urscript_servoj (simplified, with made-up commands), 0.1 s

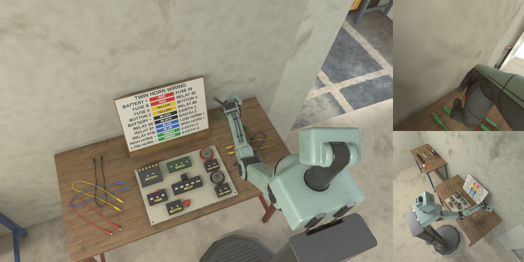R joints 9 32 63 -21 -53 63, 831 -145 98, 38 16 -91, 53 -85 7, 10, tips 22 36 129, 24 77 131, 8 53 89, -14 48 80. Torso joints 726. Base. Camera -202 447 1574, 52 -21 -83, -34 -94 3
servoj([0.1508, 0.5638, 1.0989, -0.3592, -0.9241, 1.0965])
rq_move(234)
set_thumb([0.022, 0.036, 0.129])
set_index([0.024, 0.077, 0.131])
set_middle([0.008, 0.053, 0.089])
set_ring([-0.014, 0.048, 0.080])
set_torso([0.726])
set_base([0.000, 0.000, 0.0000])

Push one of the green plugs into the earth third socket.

servoj([0.1507, 0.5623, 1.1075, -0.3577, -0.9303, 1.0934])
rq_move(233)
set_thumb([0.022, 0.035, 0.129])
set_index([0.024, 0.076, 0.131])
set_ring([-0.013, 0.048, 0.080])
set_torso([0.699])
